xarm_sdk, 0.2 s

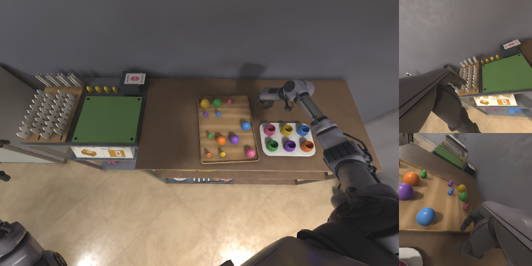R 460 -543 86, 0 0 -100, 85 53 0, 13, tips 15 27 125, 22 66 126, 5 44 75, -11 40 66, -27 38 59. L 593 426 365, 0 0 -100, -100 0 0, 96, tips 15 12 123, 26 -105 124, 5 -106 125, -16 -106 122, -40 -102 103. Camera 210 -28 850, 33 -19 -92, -49 -87 0
right.set_servo_cartesian([460.2, -543.1, 85.7, 179.9, -0.1, 122.2])
right.set_gripper_position(113)
right.move_thumb(14.8, 27.2, 124.7)
right.move_index(22.2, 66.2, 126.0)
right.move_middle(5.0, 43.6, 74.5)
right.move_ring(-11.3, 39.9, 65.6)
right.move_little(-27.0, 37.5, 59.3)
left.set_servo_cartesian([593.4, 425.5, 365.3, 180.0, 0.1, -90.0])
left.set_gripper_position(850)
left.move_thumb(15.0, 12.0, 123.1)
left.move_index(25.9, -105.4, 124.4)
left.move_middle(5.0, -106.2, 125.3)
left.move_ring(-16.1, -106.3, 121.7)
left.move_little(-39.7, -102.0, 103.2)

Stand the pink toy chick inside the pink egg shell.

right.set_servo_cartesian([509.3, -508.5, 86.7, 179.9, -0.1, 121.2])
right.set_gripper_position(60)
right.move_thumb(15.8, 31.2, 123.7)
right.move_index(22.2, 60.2, 124.9)
right.move_middle(5.0, 43.6, 73.5)
right.move_ring(-11.5, 39.9, 65.0)
right.move_little(-27.0, 37.5, 59.4)
left.set_servo_cartesian([593.7, 425.8, 365.6, 180.0, 0.0, -90.0])
